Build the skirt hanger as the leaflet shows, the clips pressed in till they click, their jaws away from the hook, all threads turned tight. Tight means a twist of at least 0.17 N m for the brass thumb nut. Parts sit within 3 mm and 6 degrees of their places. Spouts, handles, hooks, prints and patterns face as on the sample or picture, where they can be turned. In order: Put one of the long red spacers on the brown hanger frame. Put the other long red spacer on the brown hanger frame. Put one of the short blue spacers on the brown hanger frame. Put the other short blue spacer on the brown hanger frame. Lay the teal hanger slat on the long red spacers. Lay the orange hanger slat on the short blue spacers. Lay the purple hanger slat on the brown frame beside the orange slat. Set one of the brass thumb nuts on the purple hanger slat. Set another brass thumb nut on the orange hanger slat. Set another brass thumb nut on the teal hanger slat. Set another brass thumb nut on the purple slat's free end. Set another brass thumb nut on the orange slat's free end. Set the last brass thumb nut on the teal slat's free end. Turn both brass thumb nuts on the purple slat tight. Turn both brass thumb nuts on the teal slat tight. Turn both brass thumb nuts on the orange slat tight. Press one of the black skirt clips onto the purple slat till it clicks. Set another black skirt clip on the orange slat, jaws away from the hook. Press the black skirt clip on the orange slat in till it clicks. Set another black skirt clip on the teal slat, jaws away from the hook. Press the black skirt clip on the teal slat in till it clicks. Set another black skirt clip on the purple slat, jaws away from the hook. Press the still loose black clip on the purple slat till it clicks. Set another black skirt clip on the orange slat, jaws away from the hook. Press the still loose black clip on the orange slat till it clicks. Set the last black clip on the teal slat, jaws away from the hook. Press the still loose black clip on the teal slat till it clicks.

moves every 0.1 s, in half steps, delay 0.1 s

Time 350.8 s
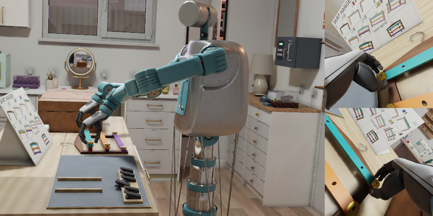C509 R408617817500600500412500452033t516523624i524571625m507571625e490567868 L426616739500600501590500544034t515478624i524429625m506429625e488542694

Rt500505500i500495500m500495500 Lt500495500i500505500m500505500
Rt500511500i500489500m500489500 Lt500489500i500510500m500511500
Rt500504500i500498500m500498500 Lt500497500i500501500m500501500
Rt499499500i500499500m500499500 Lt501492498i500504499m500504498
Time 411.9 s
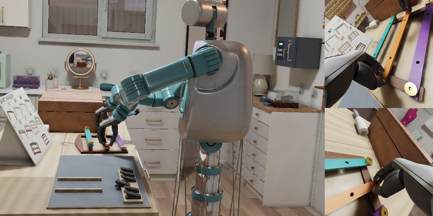C509 R427620823500600499432501574016t514531624i524561625m506562625e513576830 L445619745500600500589500454016t516469624i523437625m506439625e477546666

R499500498502592499500 L504504499499592498500
R499500498502570499500 L502502499501570497500
R499498498500548500500 L501502497501548497500e478432543
R501498497500530500500 L499502498499530498500e485452540
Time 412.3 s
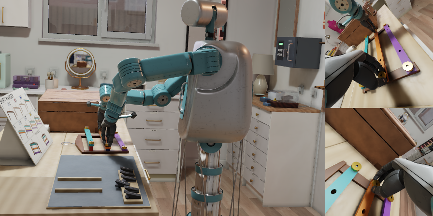C509 R427620823500600500488500599016t514531624i524561625m506562625e501570815 L445619745500600500545500410016t516469624i524437625m506439625e473530666

L497502499498514501500
R499500498500504500500
hold
hold
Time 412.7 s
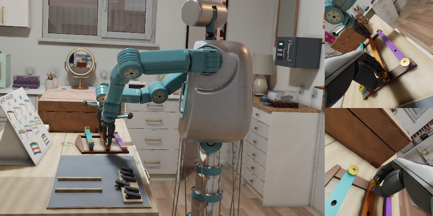C509 R427619823500600500502500600016t514531624i524561625m506562625e498567812 L445619745500600500532500405016t516469624i524437625m506439625e471524671

Rt504517495
Lt499485495i499508498m500507497
R500500500500496500500t502508498i499495499m500496499 L500502500499498498500t499492498i499504499m500504499
R500498500500490500500t499500500i500499500m500499500 L500502500499490498500t501500500i499500500m500501500
R500498500500476500500t500499500i500501500m500501500 L503502501500476500500t500501500i500499500m500499500
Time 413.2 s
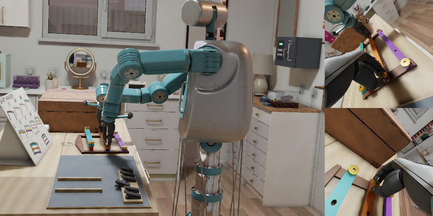C509 R427619823500600500500500600017t514531624i524561626m506563626e499567812 L445619745500600500534500406017t516470624i524437625m506439625e471524671

R500500500500456500500t500498500i500501500m500502500 L503502501500456500500t500501500i500498500m500498500
R500498500500434500500t500498500i500502500 L500500500500432500500t500501500i500498500m500498500
R502498499500412500500t500498500i500503500m500502500 L498498501501408502500t500502500i500497500m500498500
R503500501500398500500t500494500i500508500m500506500e562524590 L496496500501392504500t500505500i500494500m500492500e523582511
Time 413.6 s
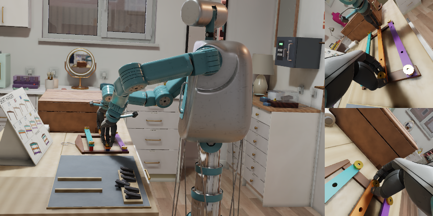C509 R427619823500600500464500593021t514528624i524563626m506565626e505573818 L446619745502600499564498424021t516472624i523435625m506435625e475536664

R503500501500392500500 L496494501501386504500t499505500m500492499
R501500502499392498500t501496500 L495494504501384504500e506556568
R500500500499392498500 L499498503501386504500m500498500
R500502500498390501500 L498498501499386503500t500501500e504538595
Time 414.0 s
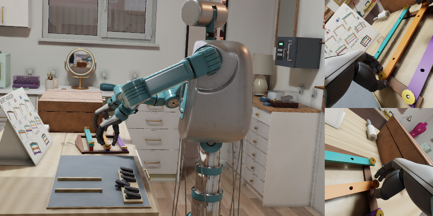C509 R427619822501600501409500542033t515523624i524571626m507571626e517575837 L445619745501600500600499492033t515477624i523429625m506428625e478551670

R503502501498390501500 L500500500499386503500m501501500
R500500504498402501500 L499498503499396503500m501501500e512524594
R498500505498422501500 L501500502499418503500
R497498503498448501500 L500500500499444503500
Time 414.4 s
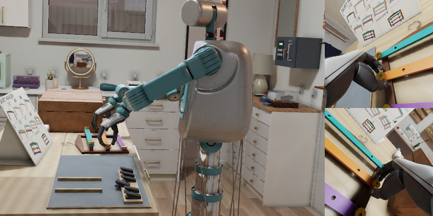C509 R428619822500600501403500477033t515522624i524571626m507571626e519568850 L445619745501600500582499557033t515477624i523429625m507428625e480558689

R498498501498476501500 L502502499500474500500
L499500498500492500500
L500498500
hold
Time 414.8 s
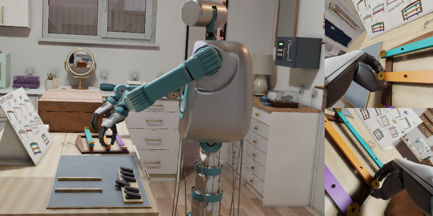C509 R427619823499600500411499455033t515522624i524571626m507571626e517565852 L445619745500600500566500576033t515477624i523429625m507428625e482560695

R500502500t500503500i500496500m500497500 Lt500499500i500501500m500502500
Rt500508500i500494500m500494500 Lt500493500i500506500m500507500
Rt500510500i500494500 Lt500492500i500508500m500508500
Rt500504500i500493499m500494499 Lt500496500i500501500m499501500
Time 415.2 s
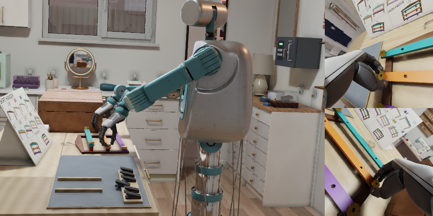C509 R427619823499600500411500455028t515525624i524568626m507568626e517565852 L445619745500600500566500575030t515475624i523431625m507431625e482560696

Rt500499500i500498500m500498500 Lt500501500i500500501m500501500
Rt500504499i499497499m500497499 Lt500497500i500504500
Rt501512497i499495499m500495498 Li500504500m500500501
Rt502518494i498492497m499492496 Li500505500m500499500
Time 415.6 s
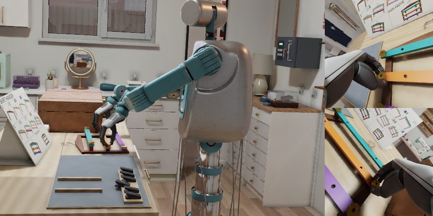C509 R427619823499600500411500455020t515528624i524563625m507564626e517565852 L445619745500600500566500575022t515472624i523435626m507434625e482560696

Li500501499m500502499
Rt501517494i499491497m499491497 Lt500492498i499504499m500505498
Rt500511497i500493498m500494498 Lt501486496i499507498m499508498
Lt501485495i499507498m499507498
Ri499494499 L499500498500502500500t501488496
R500500500499514498500 L499500498500516500500
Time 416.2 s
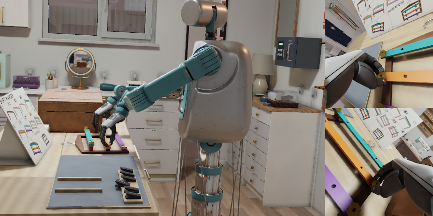C509 R427620823499600500411500455016t516531624i524562625m506563625e517565852 L445619745500600500566500575017t515469624i524438625m506436625e482560696

R500500500499534498500 L499500498500536500500
R502500499502560499500 L499500498500562500500e486482445
R500500500502582499500 L499500498500584500500t500487496
R500500500500596500500 L500500500500596500500t499485496i499507498m500506498
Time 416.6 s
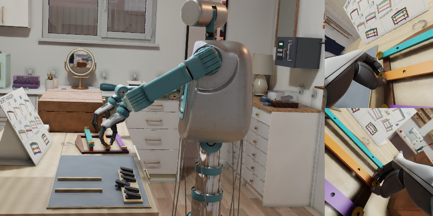C509 R427619823501600500403501477016t515531624i524561625m506563625e519567851 L445619745500600500582500557016t517469624i524439625m506437625e480558689

R498500501501600502500t501514496i499494498m500493498 L500500500499598498500t499484495i499508498m500507498e487462415
R498500501501598502500t502513497 L499502498499600498500t499483494m500507497
R498500501500598500500t502515496 L499502498499600498500e493454426
R498500501500598500500t503516495i498493498m499491497 L499502498499600498500
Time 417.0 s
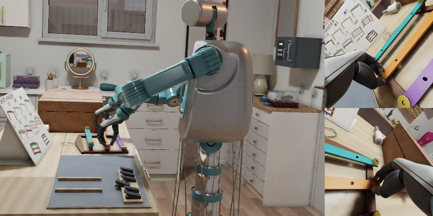C509 R427620822500600500410500544016t514531624i524561625m507563625e518575839 L445619745500600500600500492015t516468624i524439625m506437625e478551673

R498502501502598499500t502515496i498494498m499492497 L499502498499600498500e493444453
R498500501502596499500t503516495i498493498 L499502498501598497500
R498500501502592499500t503517494i499493497m500491496 L502504499501596497500e475416507
R500500500502574499500t502516495m500492497 L500502500501578497500
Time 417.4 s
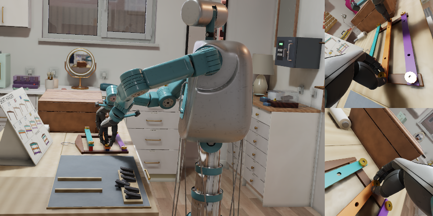C509 R427619823500600500460500592016t514531624i523561625m506563625e507574822 L445619745500600499570499429015t516468624i524439625m506437625e476540663

R500500500500552500500 L499502498499554498500e477430541
R500500500500532500500t502516495m500491496 L497502499500534500500
R500500500500516500500t502512497i499495499m500493497
Rt502511497 L498500501
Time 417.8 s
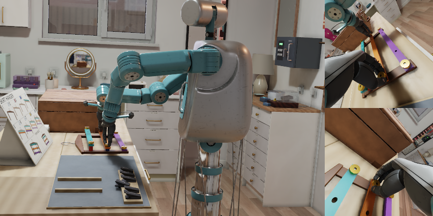C509 R427620823500600500498500600016t514531624i524561625m506563625e499567812 L445619745500600500536500407015t515468624i524439625m506436624e471526670

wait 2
Lt500485496m500507498
Lt500484495
Lt500485496
R497500499 Lt500483494
hold
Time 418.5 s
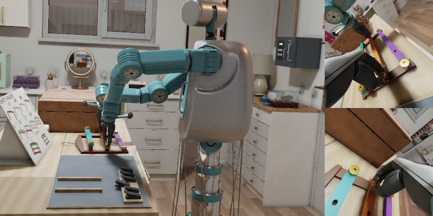C509 R427620823500600500502500600016t514531624i524561625m507563625e498566811 L445619745500600500533500405015t515468624i524439625m506437625e471524671

hold
R498500501500494500500t502511497m499494497 L500502500500494500500t500486496i499506498m500506498
R498500501500484500500t501504499i500498499m500497499 L501502502500486500500t500494498i499503499m500503499
R500500500500464500500t500499500i500501500m500501500 L503502501500466500500t500501500i500499500m500499500
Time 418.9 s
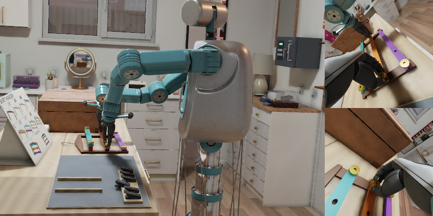C509 R427620823500600500501500600016t514531624i524561625m507563625e498567811 L445619745500600500534500406015t515468624i524439625m506436625e471525670

R502500499500446500500i500501500e541538551 L500502500500446500500
R502498499500422500500t499499500i500502500m500502500 L497500499500420500500t501501500i500498500m500498500
R503498501500402500500t500498500i500502500m500502500 L496498500501400502500t501502500i500497500m500499500
R503498501500390500500t500496500i500505500m500505500 L496496500501388504500t501504500i500494500m500497500e519572527
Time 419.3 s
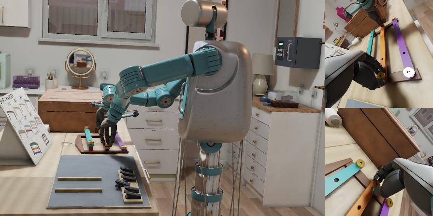C509 R427619823500600500456500590021t515529624i524564625m507565625e506573821 L445619745501600499572499430020t515471624i524437625m506434625e476539663

R503500501500388500500t500492500i500507500m500506500 L496496501501386504500t500507500i500490500m500493500
R503500501497390499500t500495500 L499498503501388502500i500493500m500496500e505550575
R501502502497390499500 L501500502501390502500
R501502502498392501500 L500500500498392501500e504530595
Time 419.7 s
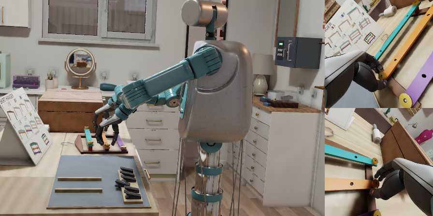C509 R427619822501600501405501531033t515522624i524570625m507571625e518575839 L445619745500600501600500503033t515477624i524428625m506428625e478552672

R501500502498398501500 L500502500498396501500
R499500503498414501500 L501502502498412501500e510518584
R497500503498432501500 L503504501500430500500
R497500503498458501500 L500502500500458500500
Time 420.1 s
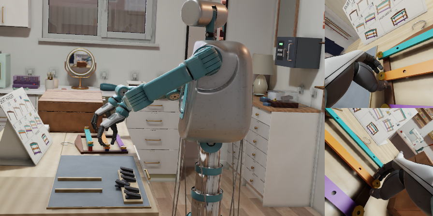C509 R428620822500600501405501470034t515522624i524571625m507572625e519567851 L444619745500600500579500561034t515478624i524428625m506429625e480559690

R498498501498482501500 L502500499498482501500
hold
L501500502
hold
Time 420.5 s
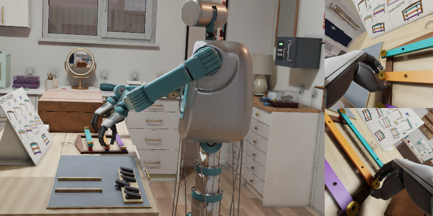C509 R427619823500600500412500452034t515522624i524571625m507572625e517565852 L445619745500600500565500576034t515478624i524428625m506429625e481560695

Rt501505500i500496500m500496500 Lt500497500i500504500m500504500
Rt501510500i500490500m500490500 Lt500491500i500509500m500509500
Rt501503500i499499500m500499500 Lt500499500i500501500m500501500
Ri499499500m500499500 Lt501494499i499503499m500503499
Rt500503500i500496500m500499500 Lt500499500i500503500m500503500
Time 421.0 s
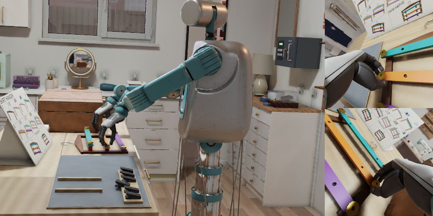C509 R427619823500600500412500452022t515528624i524565626m507566626e517565852 L445619745500600500566500575024t515473624i524434625m506434625e481560696

Ri500495500m500499500 Lt500497500
Ri500495500 Lt500498501m500504501
Rt500502499m500498499 Lt500497501i500498500m500499500
Rt501509497i499495498m500494498 Lt500498500i499502500m500502499
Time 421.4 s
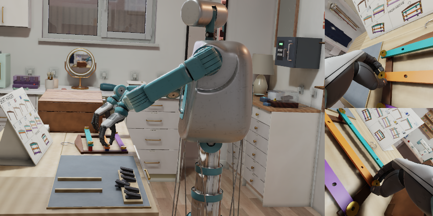C509 R427619823500600500412500452020t515530625i524563626m507566626e517565852 L444619745500600500566501575020t515471624i524436626m506436626e481560696

Rt501516495i499492497m499491497 Lt501492497i499506498m500506497
Rt501518495i498491497m499491497 Lt501486495i499510497m500510496
Rt501514496i499493498m499493498 Lt502484494i499510497
R500500500500504500500t501511497i499494498m500495498 L500500500500506500500t502484495m500509497
R500500500500520500500 L498500501500522500500
R500500500500542500500 L498500501500542500500
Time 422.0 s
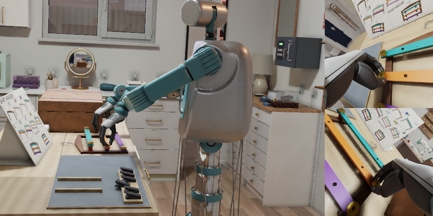C509 R427620823500600500412500453016t515531624i524561625m506564625e517565852 L445619745500600500567500574016t515469624i524437625m506438625e481560695

R500500500499570498500 L500500500500568500500e486480439
R499500498499588498500t502512497m500494498 L500500500501588497500
R499500498500598500500t503514496i498493498m500493498 L500500500499598498500
R497500499503600501500t503516495m500492497 L502502499499598498500e491462418
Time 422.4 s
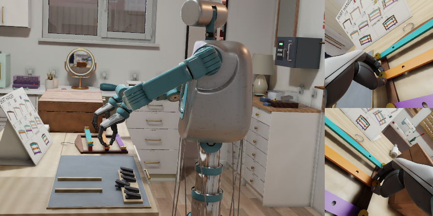C509 R427620823501600500400501495016t514531624i524561625m506565625e520569849 L444619745500600500592500538016t516469624i524437625m506438625e479556684

R498500501503600501500t503517494i498492497m500491496 L503502501499598498500
R498500501500600500500 L503502501501598497500e495454429
R498500501500600500500m500492497 L502502499501600497500
R499500498502600499500e443488417 L502502499499598498500
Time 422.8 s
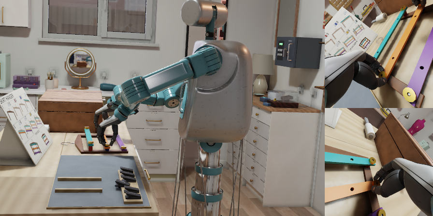C509 R427620823500600499421500562016t515532624i524561625m506564625e515576834 L445619745500600499595500469016t516469624i524437625m507439625e477548668

R499500498502596499500 L504504499499596498500e482434487
R499500498502588499500 L504506500499588498500
R500500500501568497500 L502504499501568497500
R500500500499548498500 L502504499501548497500e478434543
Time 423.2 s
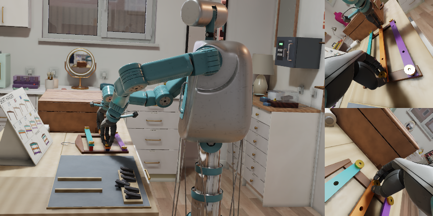C509 R427620823499600500478500597016t515532624i524561625m506564625e504571818 L445619745500600500554500416016t516469624i524437625m507439625e474535664

R500500500500530500500t503513496i499493498m500493497 L499502498499530498500e486456535
Rt503511497i499494499m500494498
R501500497500504500500 Lt500484495
Rt502511497
